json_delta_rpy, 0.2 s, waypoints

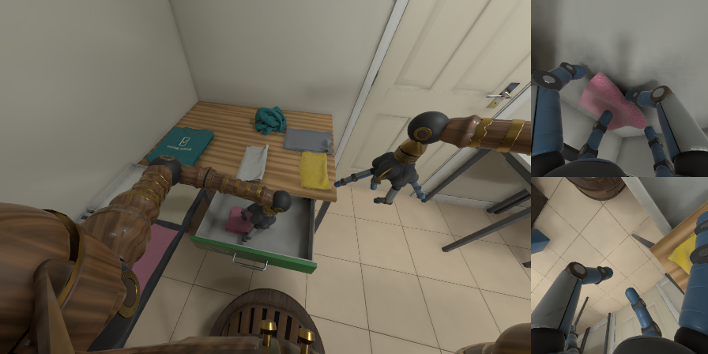R 572 -324 939, -1 0 -100, 100 0 -1, 40, tips 0 -30 179, 146 0 157, 0 30 178, -146 0 157. L 497 155 681, 7 47 -88, -13 -87 -47, 41, tips 0 28 179, 90 0 179, 0 -32 181, -91 0 179. Base. Head 11 49. Camera 113 13 1484, 64 12 -76, 18 -98 0

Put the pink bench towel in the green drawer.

{"right": {"position": {"x": 0.1, "y": 0.0, "z": -0.1}, "thumb": {"thumb_x": 0.0, "thumb_y": 0.1, "thumb_z": 0.0}, "index": {"index_x": -0.4, "index_y": 0.0, "index_z": 0.8}, "middle": {"middle_x": -0.4, "middle_y": 0.8, "middle_z": 0.2}, "ring": {"ring_x": -1.0, "ring_y": 0.0, "ring_z": -0.2}}, "left": {"position": {"x": 0.0, "y": -0.1, "z": -0.4}, "grip": 0.25, "thumb": {"thumb_x": 0.0, "thumb_y": 5.0, "thumb_z": 1.0}, "index": {"index_x": 0.5, "index_y": 0.0, "index_z": 0.1}, "middle": {"middle_x": 0.0, "middle_y": -4.0, "middle_z": 0.0}, "ring": {"ring_x": -0.4, "ring_y": 0.0, "ring_z": 0.1}}, "base": {"forward": -0.2, "left": -0.1, "turn_left": 0.0}}
